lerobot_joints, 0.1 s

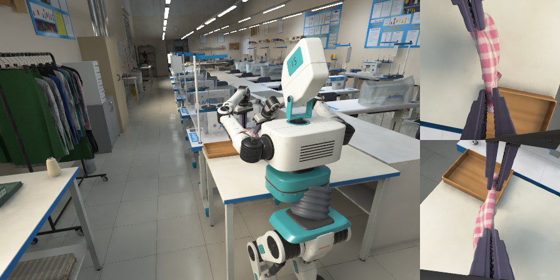R joints 108 18 -83 114 -105 94 82, 461 0 241, 57 7 -82, 21 -97 7, 2. L joints 104 4 -82 50 -86 100 -120, 581 29 230, 8 -5 -100, -22 97 -7, 11. Torso joints 277. Base. Camera -758 658 743, 89 -26 -37, -30 -95 -5
{"right_j1.pos": 107.9, "right_j2.pos": 17.7, "right_j3.pos": -83.5, "right_j4.pos": 114.0, "right_j5.pos": -104.7, "right_j6.pos": 93.6, "right_j7.pos": 82.0, "right_grip.pos": 2, "left_j1.pos": 103.7, "left_j2.pos": 4.1, "left_j3.pos": -82.5, "left_j4.pos": 50.3, "left_j5.pos": -86.1, "left_j6.pos": 99.8, "left_j7.pos": -119.8, "left_grip.pos": 8, "t1.pos": 276.9, "forward.pos": 0.0, "left.pos": 0.0, "turn_left.pos": 0.0}

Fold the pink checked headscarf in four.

{"right_j1.pos": 107.2, "right_j2.pos": 20.6, "right_j3.pos": -82.8, "right_j4.pos": 114.3, "right_j5.pos": -104.8, "right_j6.pos": 90.3, "right_j7.pos": 72.3, "right_grip.pos": 0, "left_j1.pos": 103.9, "left_j2.pos": 6.8, "left_j3.pos": -82.1, "left_j4.pos": 52.6, "left_j5.pos": -86.0, "left_j6.pos": 99.3, "left_j7.pos": -112.6, "left_grip.pos": 4, "t1.pos": 276.9, "forward.pos": 0.0, "left.pos": 0.0, "turn_left.pos": 0.0}
